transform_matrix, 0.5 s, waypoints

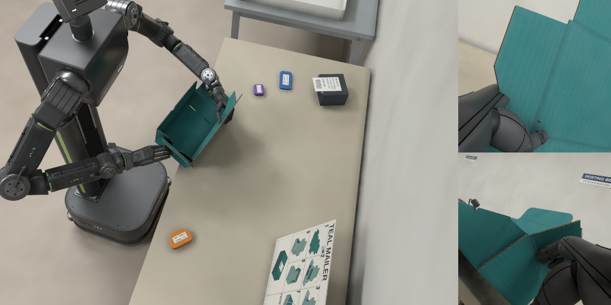R 333 -120 919, 39 56 -73, 68 36 64, 81, tips 12 -10 103, 16 92 103, 4 89 105, -11 90 103, -23 88 86. L 496 127 881, 9 -94 -34, -100 -9 -2, 0, tips 14 -32 103, 18 -42 105, 4 -39 103, -10 -35 101, -23 -39 91. Base. Camera 795 -928 2373, -13 52 -84, 95 32 6
right matrix: -0.621 0.683 0.386 0.333 0.745 0.361 0.560 -0.120 0.243 0.635 -0.733 0.919; gripper: 0.081; thumb: 0.012 -0.010 0.103; index: 0.016 0.092 0.103; middle: 0.004 0.089 0.105; ring: -0.011 0.090 0.103; little: -0.023 0.088 0.086
left matrix: 0.009 -0.996 0.088 0.496 -0.341 -0.085 -0.936 0.127 0.940 -0.021 -0.341 0.881; gripper: 0.000; thumb: 0.014 -0.032 0.103; index: 0.018 -0.042 0.105; middle: 0.004 -0.039 0.103; ring: -0.010 -0.035 0.101; little: -0.023 -0.039 0.091
base: 0.000 0.000 0.000

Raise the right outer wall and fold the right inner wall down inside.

right matrix: -0.625 0.681 0.381 0.336 0.743 0.371 0.557 -0.140 0.239 0.631 -0.738 0.904; thumb: 0.012 -0.008 0.104; index: 0.021 0.090 0.104; middle: 0.004 0.087 0.105; ring: -0.011 0.086 0.103; little: -0.023 0.085 0.088
left matrix: 0.008 -0.996 0.094 0.495 -0.348 -0.091 -0.933 0.124 0.938 -0.026 -0.347 0.878; thumb: 0.011 -0.059 0.089; index: 0.015 -0.018 0.091; middle: 0.005 -0.027 0.095; ring: -0.010 -0.034 0.100
